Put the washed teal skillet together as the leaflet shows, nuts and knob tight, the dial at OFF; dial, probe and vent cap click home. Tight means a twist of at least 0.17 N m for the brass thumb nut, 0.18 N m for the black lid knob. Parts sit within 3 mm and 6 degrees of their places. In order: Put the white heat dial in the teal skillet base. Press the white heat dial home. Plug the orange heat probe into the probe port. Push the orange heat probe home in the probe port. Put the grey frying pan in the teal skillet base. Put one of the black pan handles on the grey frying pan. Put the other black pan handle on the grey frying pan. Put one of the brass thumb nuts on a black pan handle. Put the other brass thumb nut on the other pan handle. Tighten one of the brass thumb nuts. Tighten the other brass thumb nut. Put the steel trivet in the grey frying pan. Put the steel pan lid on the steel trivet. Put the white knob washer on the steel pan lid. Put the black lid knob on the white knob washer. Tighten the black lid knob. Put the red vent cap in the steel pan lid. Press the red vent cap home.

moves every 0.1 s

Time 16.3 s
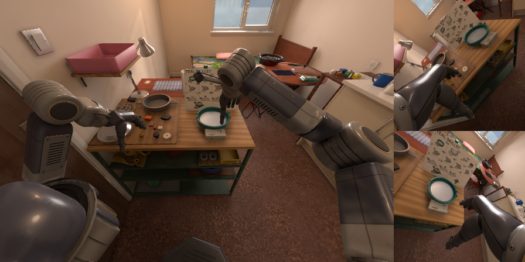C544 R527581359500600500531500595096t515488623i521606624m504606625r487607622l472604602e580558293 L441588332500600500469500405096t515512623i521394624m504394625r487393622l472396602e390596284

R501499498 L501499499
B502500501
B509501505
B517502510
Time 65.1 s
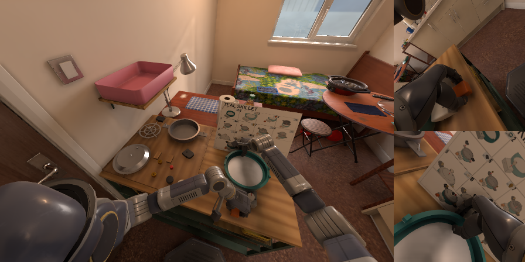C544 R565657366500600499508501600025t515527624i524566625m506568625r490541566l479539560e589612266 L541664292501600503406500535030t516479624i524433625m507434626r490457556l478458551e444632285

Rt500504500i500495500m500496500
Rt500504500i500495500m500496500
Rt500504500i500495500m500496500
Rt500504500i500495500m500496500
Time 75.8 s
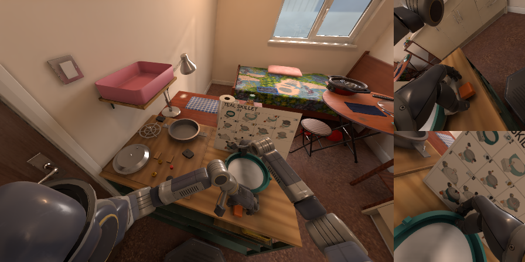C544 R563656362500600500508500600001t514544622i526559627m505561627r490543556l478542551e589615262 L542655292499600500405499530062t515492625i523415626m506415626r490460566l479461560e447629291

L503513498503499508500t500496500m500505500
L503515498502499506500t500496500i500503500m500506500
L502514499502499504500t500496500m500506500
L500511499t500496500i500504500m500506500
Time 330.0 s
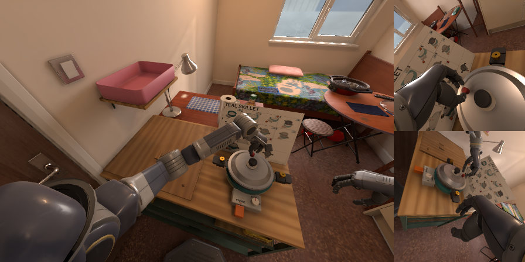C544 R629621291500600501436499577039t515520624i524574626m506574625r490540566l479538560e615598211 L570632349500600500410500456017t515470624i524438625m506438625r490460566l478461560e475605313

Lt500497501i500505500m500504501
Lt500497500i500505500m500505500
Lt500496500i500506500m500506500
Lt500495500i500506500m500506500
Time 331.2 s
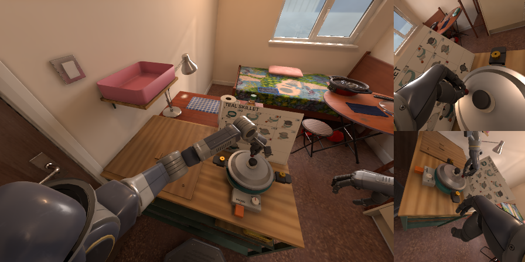C544 R629621292500600501436499577039t515520624i524574626m506574625r490540566l479538560e615598212 L571635350502600501410502456000t515462624i523451625m506451623r490460565l479461559e476606313

Lt502485495r500500497l501500497
L497514500r500500497l501500497
L497507500r500500497
L498499500r500500497l500500498
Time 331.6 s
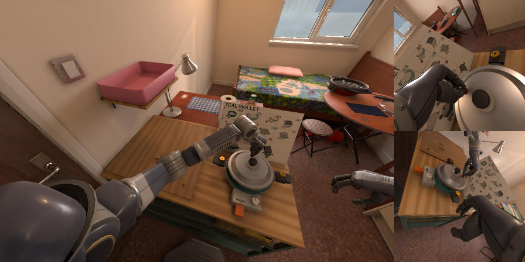C544 R629622292500600501436499577039t515520624i524574626m506574625r490540566l479538560e615598212 L570635349500600500410500456000t515460624i524450625m506452623r490460562l480461556e476606313

L498491500r500500497l500500498
L498488500l500500498
L497490499r500499497l500499498
Ll500499498
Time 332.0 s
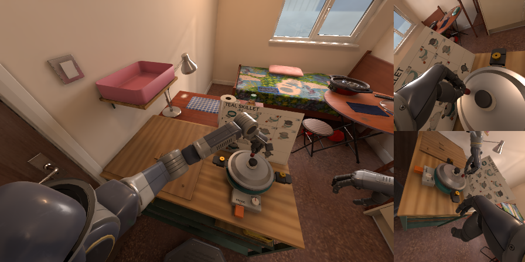C544 R629621291500600501436499577039t515520624i524574626m506574625r490540566l479538560e615598211 L570631349500600500410500456000t515458624i523451625m506451624r491460559l479460553e476605313

L498499499l500499498
Lr499499498
Ll500499499
Lr499499499
L499499499t501491497i499504498m499502499r500499499l500499499
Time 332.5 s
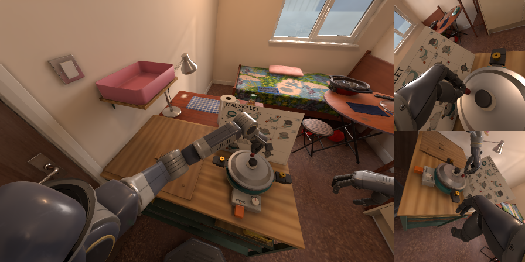C544 R629621291500600500436499577039t515520624i524574626m506574625r490540566l479538560e615598211 L570631349500600500410500456000t515458624i524451625m506451624r490458556l478458551e476605313

Lt500498500i500501500m500499501r500498499
Lr500499501l500500501
Lt500498499r500500503l501501502
Lt500496499i499502499m500501500r500501503l501501503
L498499499t500497499i499501499
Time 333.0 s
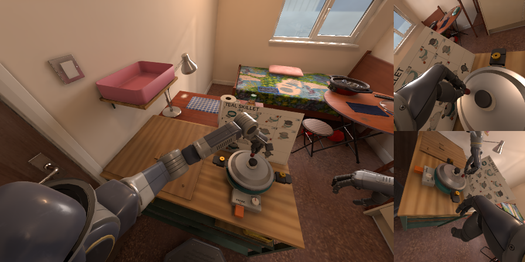C544 R629621291500600501436499577039t515520624i524574626m506574625r490540566l479538560e615598211 L570631349500600500410500456000t515459624i524451625m506450625r490458558l479459553e476605313

L491497495t500505500i501493501m500493501r500500502l501501502
L482495491t500520501i501478502m501477502r500502503l501502503
L471492485t500530501i501469501m501469501r500502504l500501503e477512499
L461489480t500526500i500476499m500473499r500502504
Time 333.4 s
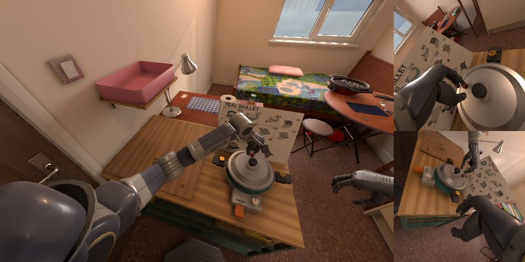C544 R629621291500600500436499577039t515520624i524574626m506574625r490540566l479538560e615598211 L563629345500600500410500456030t515476625i525431627m507430627r490460562l479461556e470608313

L457488478i499484498m499485499l500500502
L456487477r500500502l500500502
L456487477
L455488477r500499501l500500502
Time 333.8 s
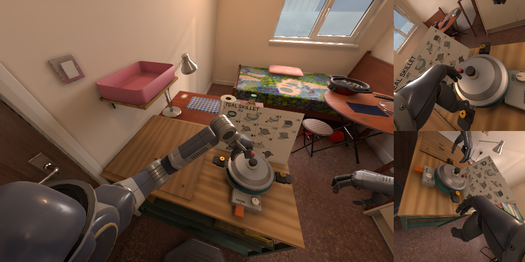C544 R629621291500600501436499577039t515520624i524574626m506574625r490540566l479538560e615598211 L544624336501600500410501455060t515490624i524416625m506416626r490460565l478461558e458616309

L455488477r500499501
L455487477
L455487477
L455488477
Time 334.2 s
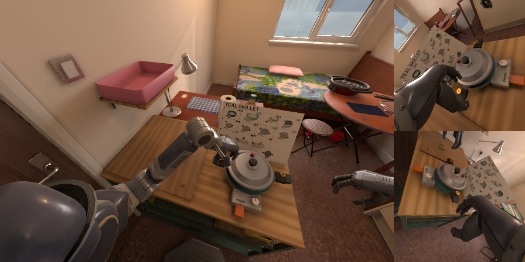C544 R629621291500600501436499577039t515520624i524574626m506574625r490540566l479538560e615598211 L528619328501600501410501455060t515491624i524415625m506415626r490460566l478461560e448622302

L456488477499499501500
L456487477e482506488
L456488477e477502491
L459490479e470498494
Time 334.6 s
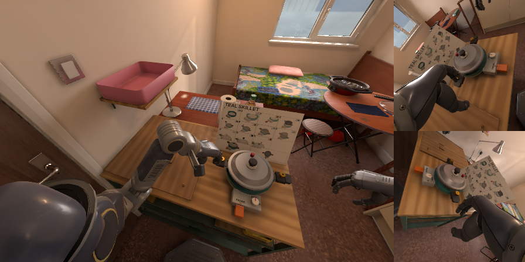C544 R629622291500600501436499577039t515520624i524574626m506574625r490540566l479538560e615598211 L509614318501600500411501454060t515491624i524415625m506415626r490459566l478461560e439625296

L472500486e472499492
L485508493e480503489
L494508497e490503492
Le496500498
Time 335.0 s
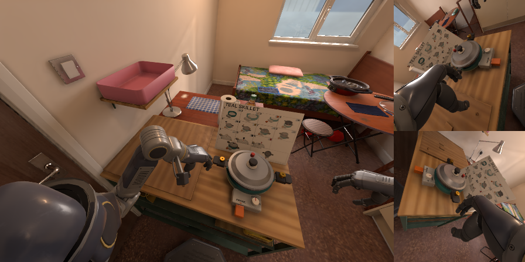C544 R629622291500600500436499577039t515520624i524574626m506574625r490540566l479538560e615598211 L499615313500600500411500455060t515491624i524415625m506415626r490459566l478461560e431626292

hold
L499499499
hold
hold
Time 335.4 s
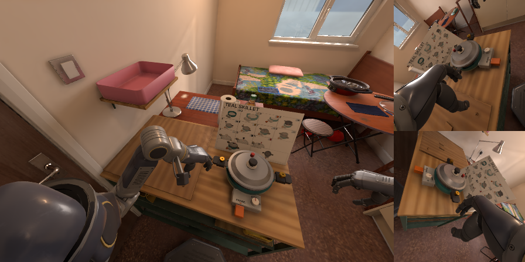C544 R629622291500600500436499577039t515520624i524574626m506574625r490540566l479538560e615598211 L499615313500600500411500455060t515491624i524415625m506415626r490459566l478461560e431626293

hold
hold
hold
hold
